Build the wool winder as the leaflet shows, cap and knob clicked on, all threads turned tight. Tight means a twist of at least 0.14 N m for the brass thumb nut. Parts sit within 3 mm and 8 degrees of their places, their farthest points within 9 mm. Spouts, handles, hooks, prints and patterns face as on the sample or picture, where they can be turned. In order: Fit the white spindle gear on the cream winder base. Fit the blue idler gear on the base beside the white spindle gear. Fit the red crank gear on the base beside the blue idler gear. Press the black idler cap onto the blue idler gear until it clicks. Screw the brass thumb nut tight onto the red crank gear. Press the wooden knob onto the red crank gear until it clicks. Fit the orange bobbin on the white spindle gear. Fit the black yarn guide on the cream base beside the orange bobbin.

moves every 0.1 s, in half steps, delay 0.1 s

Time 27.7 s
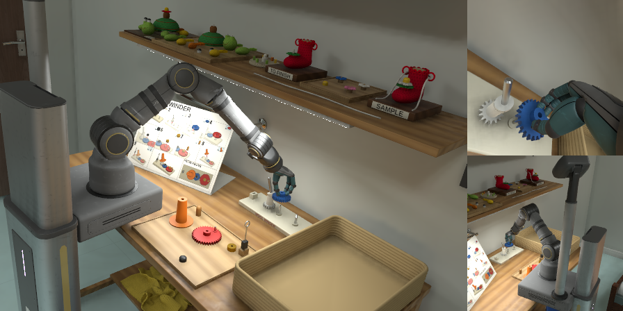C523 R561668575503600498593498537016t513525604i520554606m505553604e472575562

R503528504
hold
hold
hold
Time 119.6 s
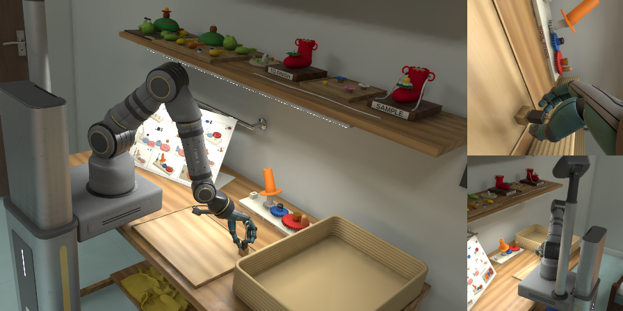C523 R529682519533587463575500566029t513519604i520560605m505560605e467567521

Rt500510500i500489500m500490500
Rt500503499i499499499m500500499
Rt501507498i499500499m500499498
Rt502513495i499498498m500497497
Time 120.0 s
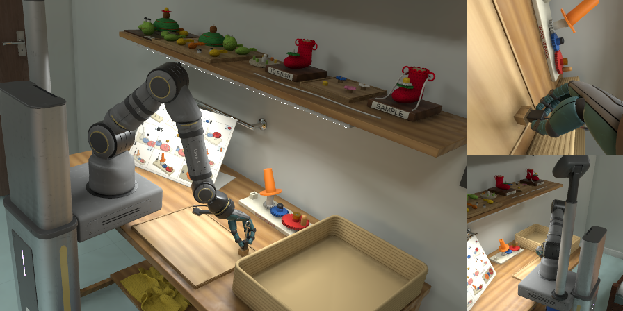C523 R529682519533587463575500566016t512525605i520553605m505553605e467567521

Rt501511497i499496499m500495498
Rt501511497i499494499m500493498
hold
hold
hold
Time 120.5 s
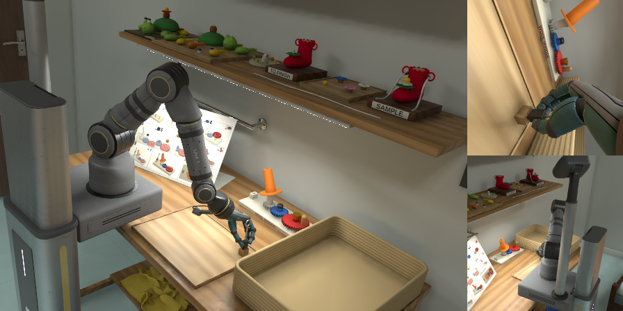C523 R529682519533587463575500566014t513526604i520552605m505552605e467567521

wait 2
R500490500
R500480500
R500466500
R500460502
R501454506
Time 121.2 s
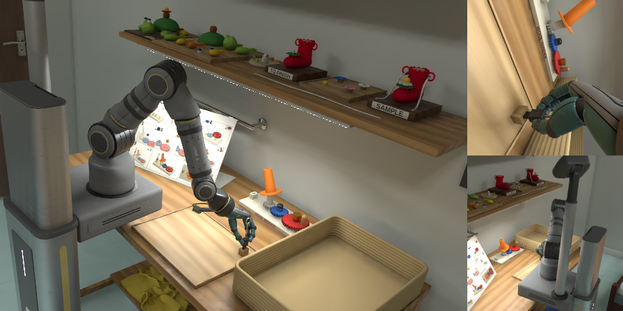C523 R529679519533587463575500566014t513526604i520552605m505552605e465565521

R502452516498500502500
R509452545495500505500
R513456578493500507500
R515458609491500509500
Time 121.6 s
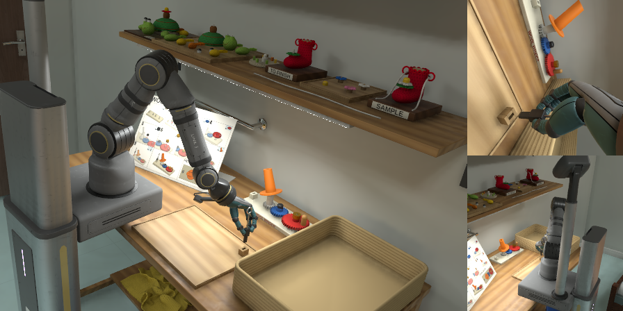C523 R529671522532587462575501566014t513526604i520552605m505552605e459560525

R515458625491502509500
R515460625493500509500
R514462619495500507500
R515466613497500506500
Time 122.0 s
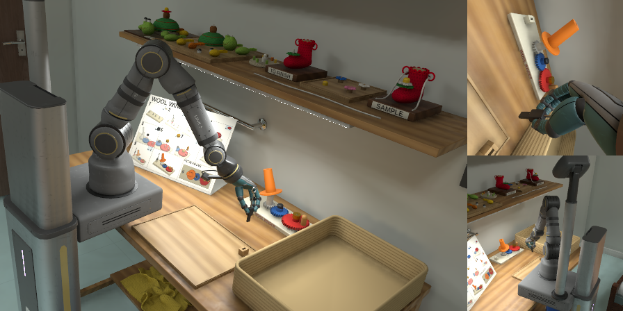C523 R532664541527586457575509565014t513526604i520552605m505552605e455556539

R514464615
R514464617
R513462624500500498500
R515460631503500494500
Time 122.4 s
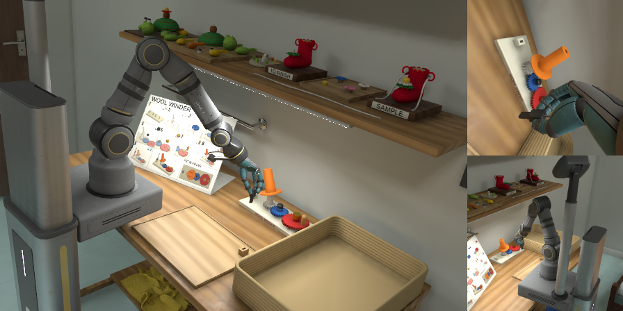C523 R534658560525586456575512565014t513526604i520552605m505552605e451557555

R516464637505500493500
R516476637507500491500
R515508631507500489500
R512542618509500489500
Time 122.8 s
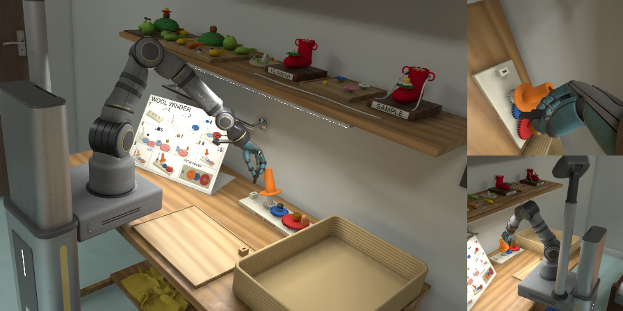C523 R537652583527586458576508565014t513526604i520552605m505552605e444563574

R510578588507500491500
R507596557
R505590529
R502568514502500498500
